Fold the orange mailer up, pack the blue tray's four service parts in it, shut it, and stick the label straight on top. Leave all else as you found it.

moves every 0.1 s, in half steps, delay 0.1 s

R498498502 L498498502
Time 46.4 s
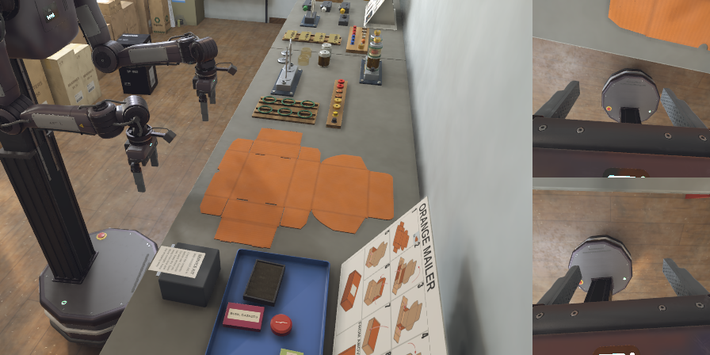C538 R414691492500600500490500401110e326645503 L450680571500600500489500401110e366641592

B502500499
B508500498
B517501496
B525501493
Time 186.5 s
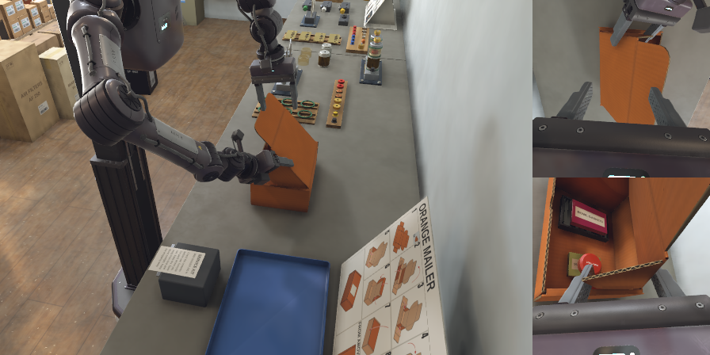C538 R510681489563551559571432483072e429590411 L508638501517598496404517521076e499545573

L499566496500496500500
L488562500501498504500
L479544504501500506500
L478538508501500508500
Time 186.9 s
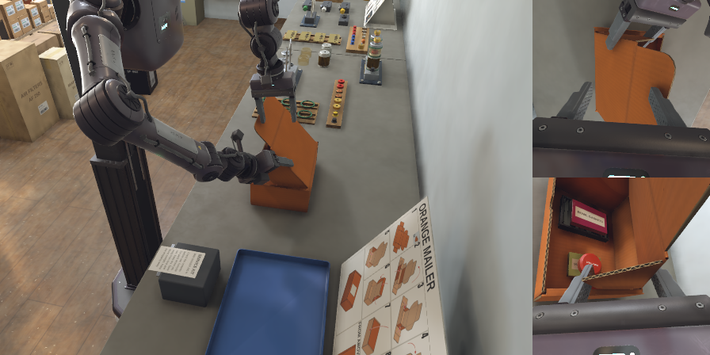C538 R509681489563551559571432483072e429590411 L506649500515599497403515520076e501552570

L480544509502500511500
L480552509502500511500e502526488
L481554507503500509500e502530488
L491552506503500509500e502534488
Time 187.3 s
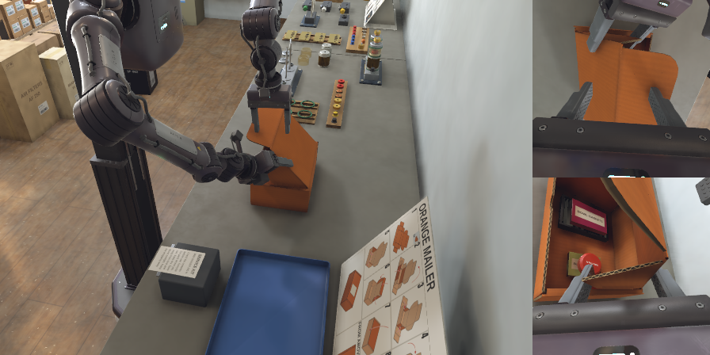C538 R509681489564551558570431483072e429591411 L503658501508600498402508520075e501556569

L499548504502502511500
L512544502503500509500
L516538501501500506500
R500498502499500504500 L516528501501500506500
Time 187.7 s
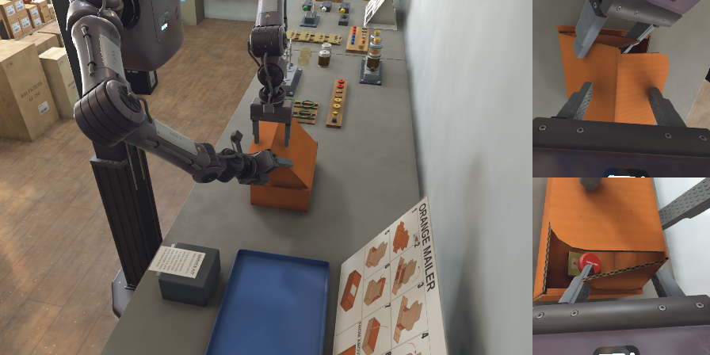C538 R509681489564550559570430484072e429591411 L503667501500600500402500520076e502563566

L514518501500500500494
L504506503497500485500
L493494505495500473500
L493492505496500479500
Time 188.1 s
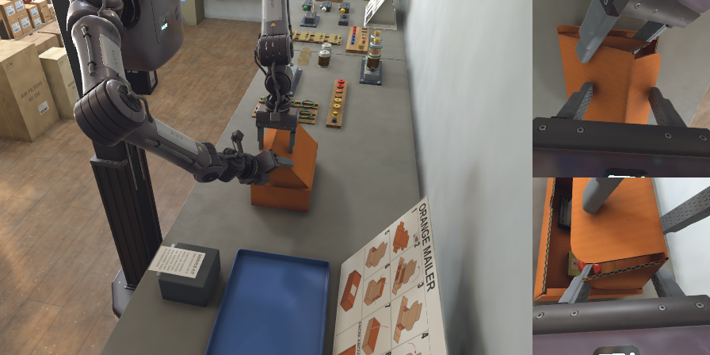C538 R510681489563551559571431484072e429590411 L506671500504600500402504520076e502564566

L497496504
hold
hold
hold
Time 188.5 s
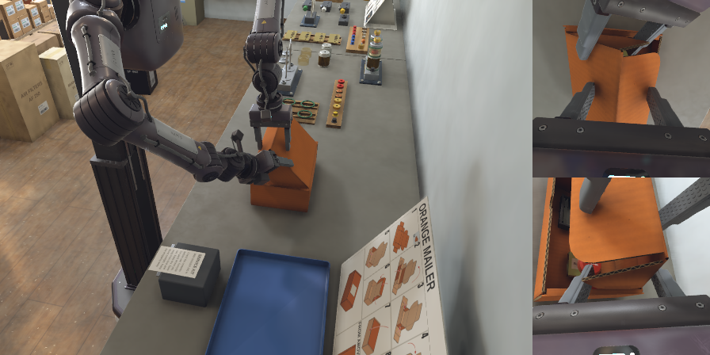C538 R510681489563551559571431484072e429590411 L505670501510599499403510520070e502564566

hold
R500498500499498504527
R501496496499496504500
R497496495
R492490490499498504490
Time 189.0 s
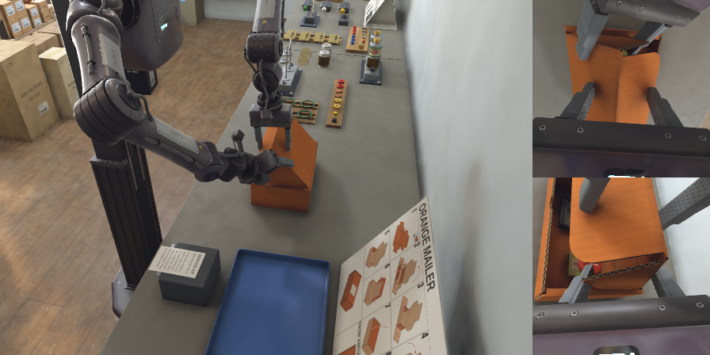C538 R510681489562551559572432485072e429590411 L505670500510599498402510520070e502564566

R473470460502502511490
R465452433505504517460
R504470432510510532460
R555496441513516549460e538476505
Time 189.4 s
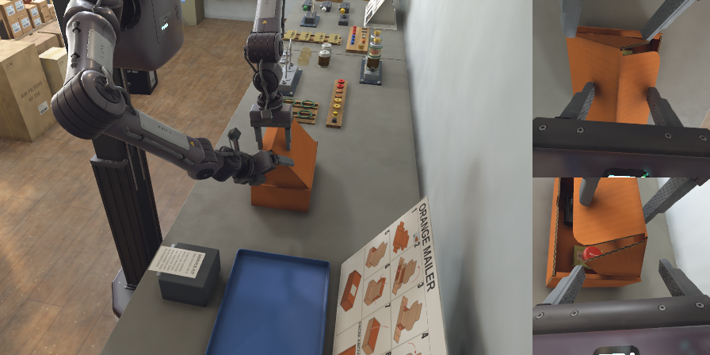C538 R505675480559555559576437482097e420583407 L505670500510599498402510520070e502564566

R586512451514516559460
R595520460512512559460
R570524482506504544460
R531512499501500518460
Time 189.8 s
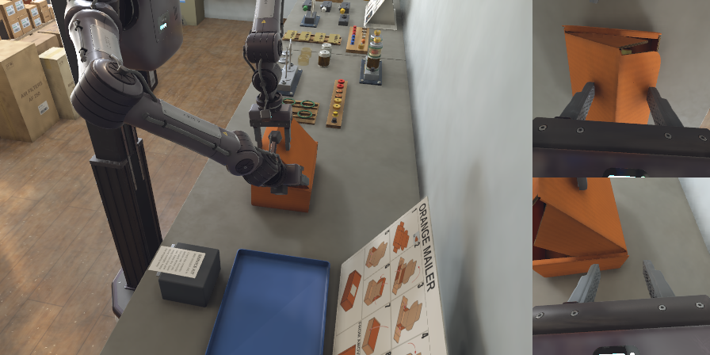C538 R523678468538570561592478468057e439581413 L505670500510599498402510520070e502564566

R500502502497500504460
R490496500498500500460
R493496503500500498471
L498500502498502500500
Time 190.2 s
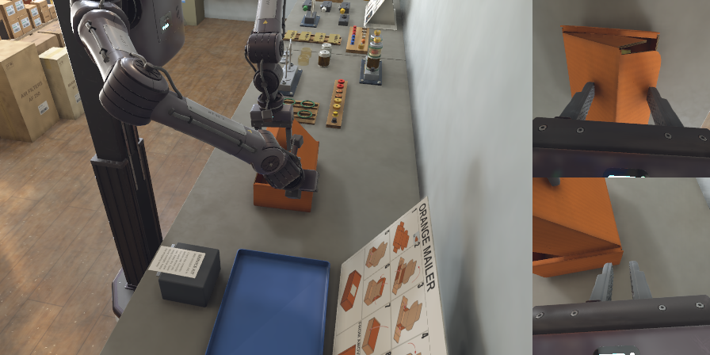C538 R525679468534572561593483468017e440581414 L505670501511599498403511520070e502564566

hold
R502500502
hold
hold
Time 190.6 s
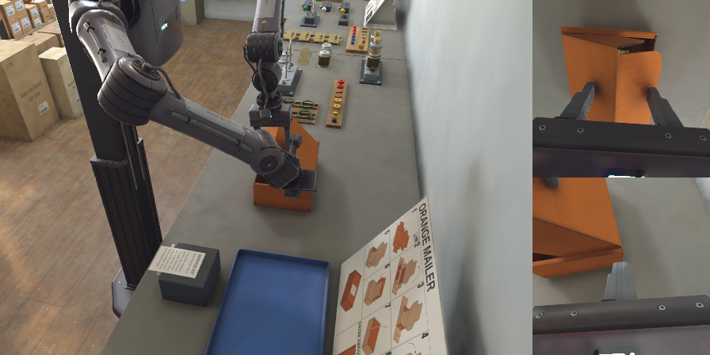C538 R525679468534571561593483468000e440582414 L505670501510599498403511520070e502564566

L498498502
hold
hold
hold
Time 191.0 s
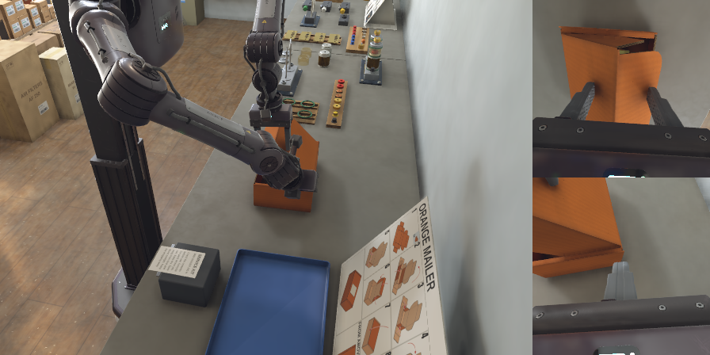C538 R525679468534571561593483468000e440582414 L505670501510599498403511520070e502564566

hold
R531518510496492511500
R562540519494482523500
R571554537493480525500
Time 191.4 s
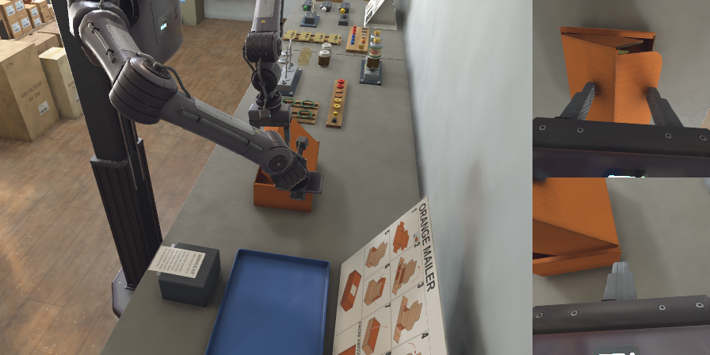C538 R531683469524575562596490475000e452584422 L504670500511599498403511520070e502564566

R560568551494484521500
R528562558496490513500
R491546551
R476526530
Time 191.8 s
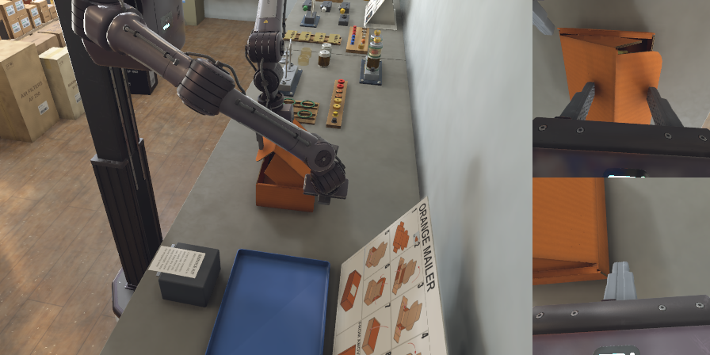C538 R539697481510579561599501483000e466593441 L506670501510599497403511520070e502564566

R484508511
hold
hold
hold
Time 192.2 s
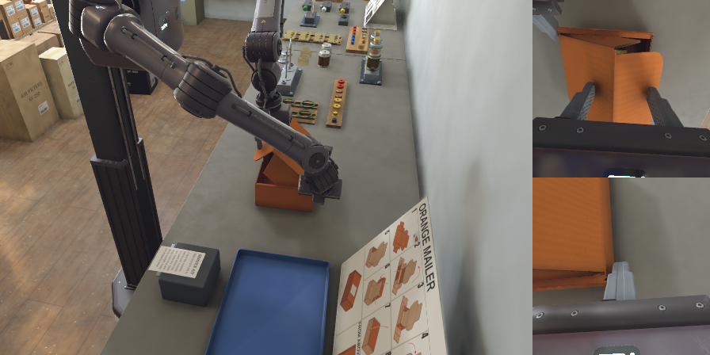C538 R537698482511579561598500483000e466594441 L504670500511599498403511520070e502564566

hold
R497498504
hold
R497498504
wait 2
L502502502498500498497
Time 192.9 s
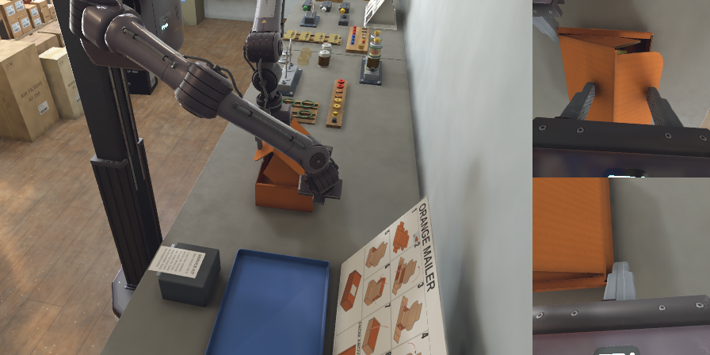C538 R538698482511579561598500483000e466594441 L505670500510599498403510520070e502564566

L512506500498496489500
L521514496495492481493
L515516497494494475500
L502518500495498471493
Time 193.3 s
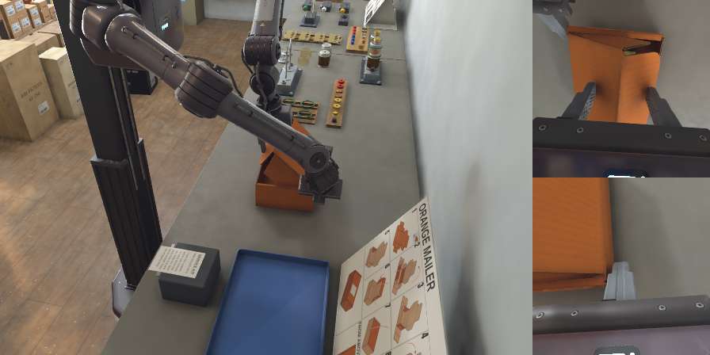C538 R538698482511579561598500483000e466594441 L508672500522597496404522516063e501565564

R495498503 L495522503495500469500
L491524503494500468497
L491528504494500468500
L489530504495500471500e490548476
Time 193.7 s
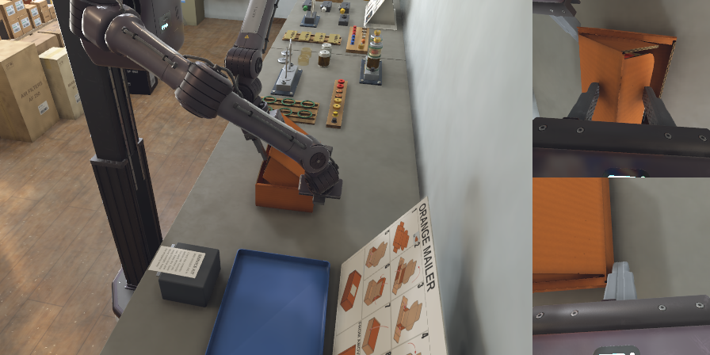C538 R538698482511579561598500483000e466594441 L506678500544589492412545515058e499569558

L489528504497500473500e491562484
L489526504496500479517e491558492
L479522506500500502500
L466520508504500525531
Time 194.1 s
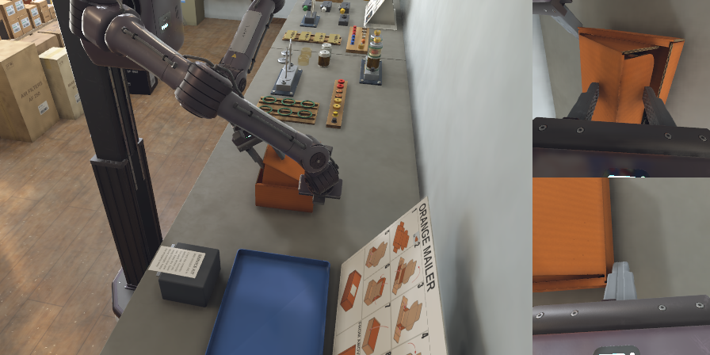C538 R538698482511579561598500483000e466594441 L503683500554584491417555514066e497579557

L464520510505500531500
L468524508505500529515
L474526508505500529500
L479522506505500529500
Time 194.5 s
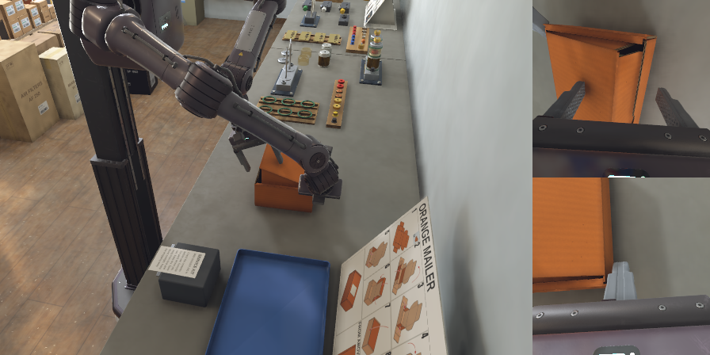C538 R537698482511579561598500483000e466594441 L498687501537593493409538516096e499580560

L485520505504500525500
L489520504502500521500
L493516503501500514500
L495512503502500511500
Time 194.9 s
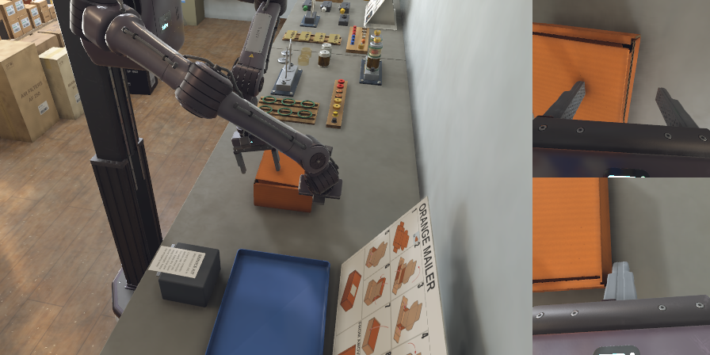C538 R538698482511579561598500483000e466594441 L495692502521598496404521517096e500583564

L496510501
L498510502
L498506502500500502500
hold
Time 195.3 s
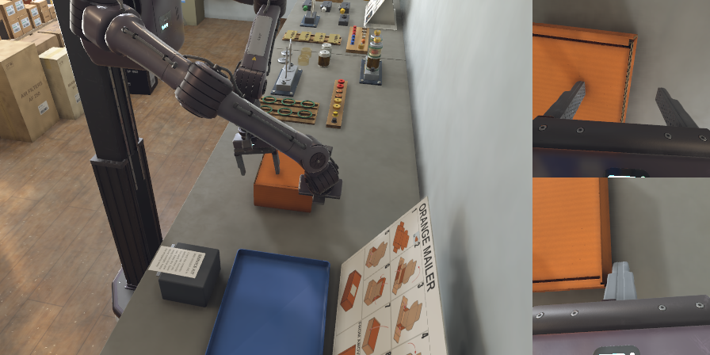C538 R538698482511579561598500483000e466594441 L495694502518598497403518517096e500585564

hold
hold
R509486494 L495480503
R520470481500504498540 L495458505500502502460e509470508
R508442467500510490540 L510446514494502501460
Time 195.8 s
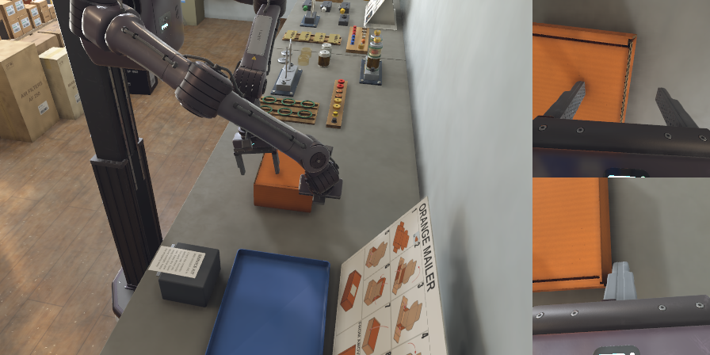C538 R539696481511579561598500482000e466593441 L494691501517598496403518517095e500582565

R488420455500516480540 L522448522489502502460
R473410444497518473540 L531448522485500503500
R460414438491516470537 L535450521485500503500
R447428435487514469500 L543458520485502503460
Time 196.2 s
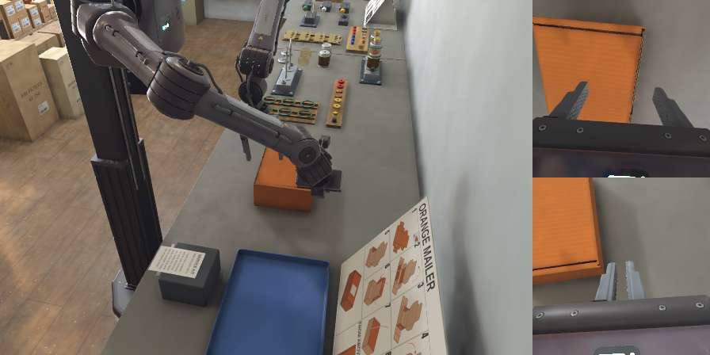C538 R537680469531577556594483471026e447582418 L500679505515598488403517516073e505574579

R435444433483512469500 L554468516483502505463
R427458432481508470500e385470453 L559478511482502507500
R419468432480506474500 L564486505484502507500
R412484437483504481500 L564492504484504507500
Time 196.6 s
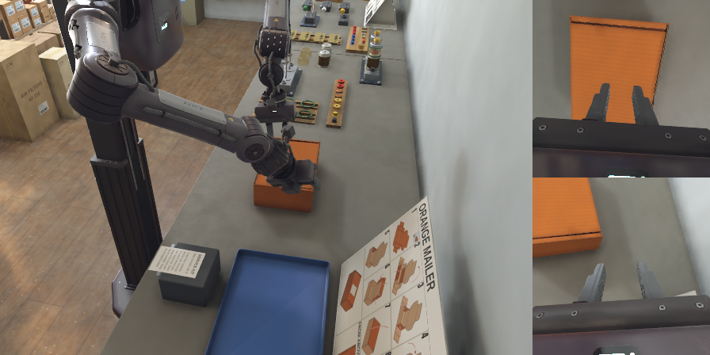C538 R524669456551574544586461467041e427576408 L511673508511597477402515516028e506572590

R405500442486502487500 L562494503484504507500e498502522
R402506444488502490500 L563492501486504508500
R402508444490500490500 L565492502486504508500
R404508446490500490500 L562494503484502507500
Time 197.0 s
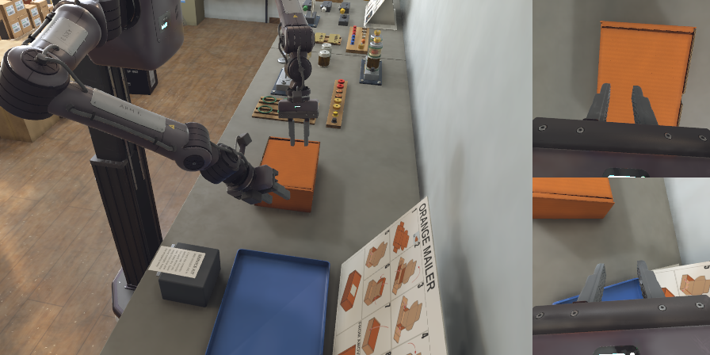C538 R501668440561572533579446471041e395573406 L527672507504594465402510518028e505573596

R402508446490500490500e411488520 L562492503484502507500
R402508446490500490500e414488525 L562492505484504507500
R404508446490500490500e422488529 L562492503485504505500
R404508446490500490500 L563492501485502505500
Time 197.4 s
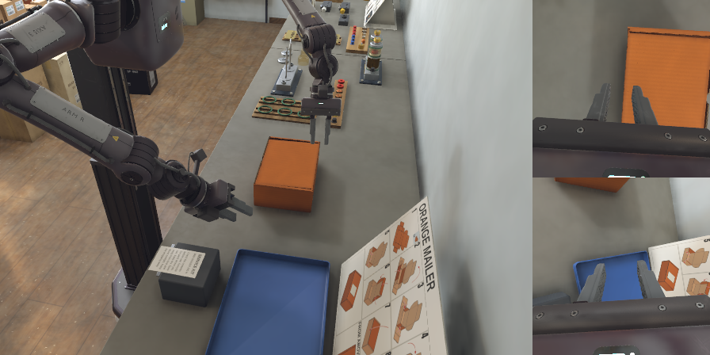C538 R480670427567569527575438476041e374570412 L541671508497589455402507519028e505575596

R402506446490500490500 L563492501486502508500
R402508446489502492500 L562494503486504508500
R408508447489502492500 L560492503485504505500
R441504467493500493500 L538494503
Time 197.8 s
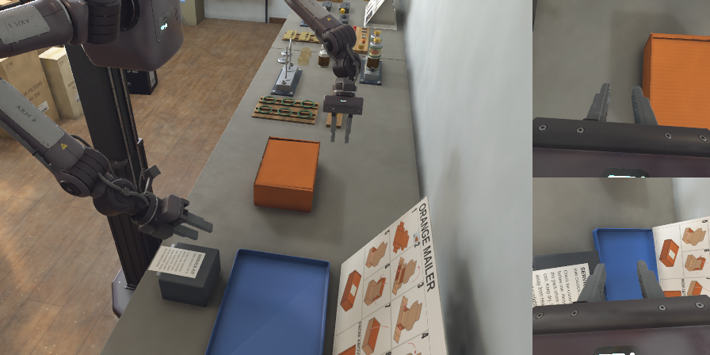C538 R458672415572567521570431481041e363564419 L556669507491583446402503521028e505580588

L511498504498500502500
hold
R499498504
hold
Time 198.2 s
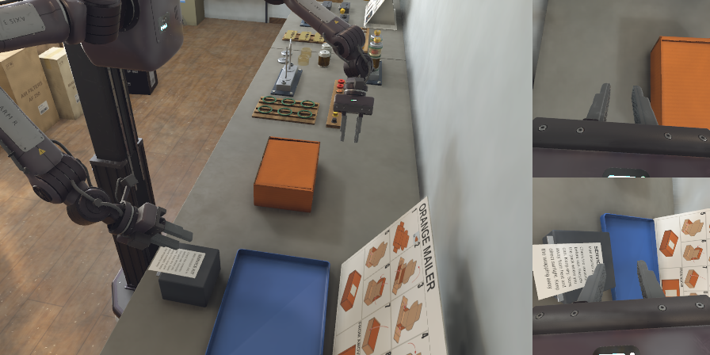C538 R454672412573565520568429482041e362564419 L559669507489582443402503522028e505580586

hold
L495496503
hold
hold
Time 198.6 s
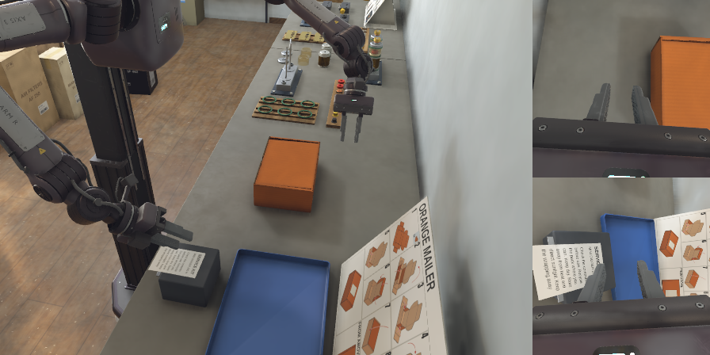C538 R454672412573565520568429482041e362564420 L559669508490582443402503522028e505580587

hold
L497498504 B496500501
B485500503
B470500506
